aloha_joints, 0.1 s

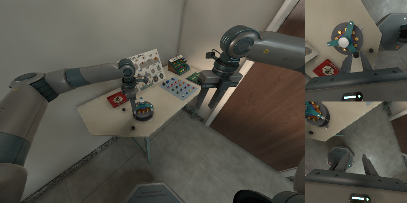R joints 106 56 -84 131 -71 98 -104, 439 -263 1008, 0 0 -100, 0 -100 0, 50. L joints 87 27 -86 105 88 -93 -4, 576 82 873, 0 0 -100, -99 -15 0, 32. Torso joints 619. Base. Camera 137 -6 1348, 71 -5 -70, -7 -100 0
[1.520, 0.469, -1.503, 1.825, 1.533, -1.625, -0.072, 0.25, 1.845, 0.981, -1.473, 2.278, -1.242, 1.715, -1.811, 0.39, 0.619, 0.000, 0.000, 0.000]

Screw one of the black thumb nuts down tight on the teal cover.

[1.509, 0.466, -1.488, 1.821, 1.527, -1.638, 0.529, 0.25, 1.846, 0.980, -1.472, 2.278, -1.241, 1.715, -1.811, 0.39, 0.619, 0.000, 0.000, 0.000]
